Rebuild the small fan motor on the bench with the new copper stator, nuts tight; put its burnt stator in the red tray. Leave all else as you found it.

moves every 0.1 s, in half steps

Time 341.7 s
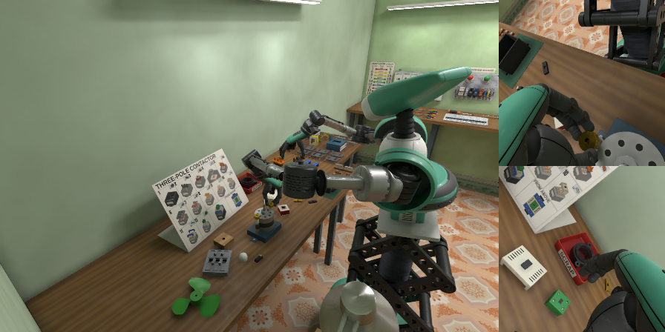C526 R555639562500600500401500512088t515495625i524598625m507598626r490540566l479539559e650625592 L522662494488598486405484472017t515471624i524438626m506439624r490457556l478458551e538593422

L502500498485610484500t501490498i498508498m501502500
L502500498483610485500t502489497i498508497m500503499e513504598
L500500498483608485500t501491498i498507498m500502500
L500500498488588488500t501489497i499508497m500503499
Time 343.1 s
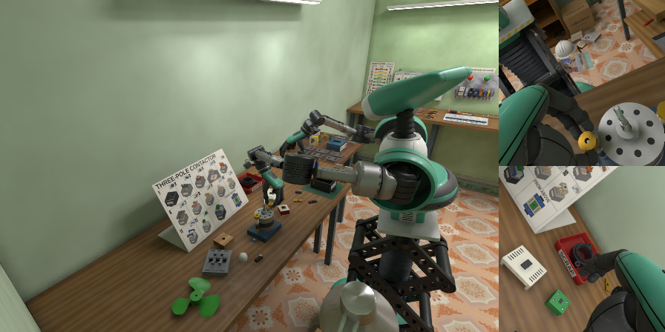C526 R555639562499600500401500512088t515495625i524598625m507598626r490540566l479539559e651625592 L523662494487598485413496549020t515472624i524437626m506438625r490457556l478458551e540595445

L500502500510414512500t501502500i500498500m500497500
L500500498512398514500t501502500i500497500e487490420
L500498498515392516500
L500496500517390517500t500500499e496484392
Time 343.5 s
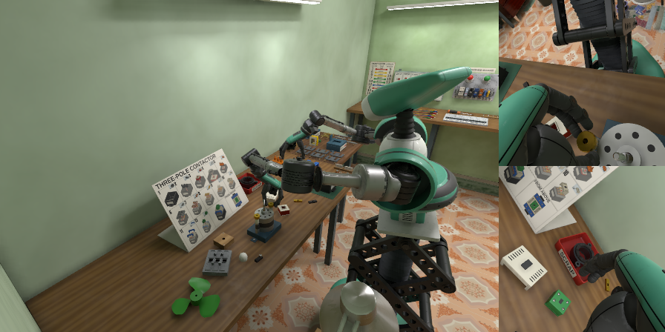C526 R555639562500600500401500512088t515495625i524598625m507598626r490540566l479539559e650625592 L522663494487598484404484478025t516474624i524434626m506436625r490457556l478458551e538594430

L500498500517390515500t500499500i500498500m500498500r500501501l500501501
L502498500517388515500r500500503e512480396
L502500498517390515500
L500498500517392517500m500499500r500500502l501500501e523470419
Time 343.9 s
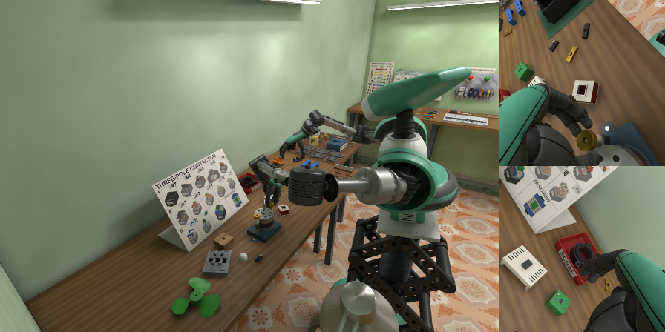C526 R555639562500600500401500512088t515495625i524598625m507598626r490540566l479539559e650625592 L522663494487598484442480421025t516473624i524432626m506434625r490457558l478459551e540590409

L500498500515398516500r500500502l501501505
L502496502514410514500r500503504
L504498502512418512500m500499500r500502504l500501503
L504500500510420512500r500501502l500500502e507496482
